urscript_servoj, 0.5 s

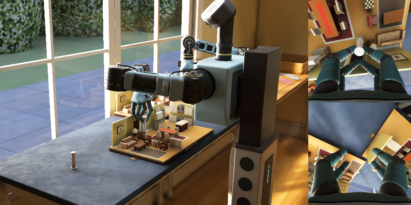R joints 86 81 -71 115 -84 104 94, 401 -361 200, 0 0 -100, -50 86 0, 57, tips 19 -36 131, 19 37 131, -19 36 131, -19 -36 131. L joints 95 23 -97 101 -86 83 156, 427 22 106, -1 -2 -100, 20 98 -3, 10, tips 19 13 130, 19 -13 131, -19 -6 128, -19 6 128. Torso joints 645. Base. Camera -562 1486 671, 51 -82 -27, -84 -54 1
servoj([1.5007, 1.4172, -1.2309, 2.0049, -1.4660, 1.8136, 1.6426]) # right
rq_move(126) # right
set_thumb([0.019, -0.036, 0.131]) # right
set_index([0.019, 0.037, 0.131]) # right
set_middle([-0.019, 0.036, 0.131]) # right
set_ring([-0.019, -0.036, 0.131]) # right
servoj([1.6496, 0.4025, -1.6906, 1.7604, -1.5046, 1.4463, 2.7166]) # left
rq_move(233) # left
set_thumb([0.019, 0.013, 0.130]) # left
set_index([0.019, -0.013, 0.131]) # left
set_middle([-0.019, -0.006, 0.128]) # left
set_ring([-0.019, 0.006, 0.128]) # left
set_torso([0.645])
set_base([0.000, 0.000, 0.0000])

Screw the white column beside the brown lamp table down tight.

servoj([1.5011, 1.4166, -1.2307, 2.0062, -1.4658, 1.8142, 1.6445]) # right
rq_move(125) # right
set_index([0.019, 0.036, 0.131]) # right
set_middle([-0.019, 0.037, 0.131]) # right
servoj([1.6262, 0.3482, -1.6627, 1.7525, -1.5089, 1.4910, 1.6633]) # left
rq_move(255) # left
set_thumb([0.019, 0.004, 0.127]) # left
set_index([0.019, 0.004, 0.123]) # left
set_middle([-0.019, 0.004, 0.124]) # left
set_ring([-0.019, -0.004, 0.124]) # left
set_base([0.000, 0.000, 0.0001])
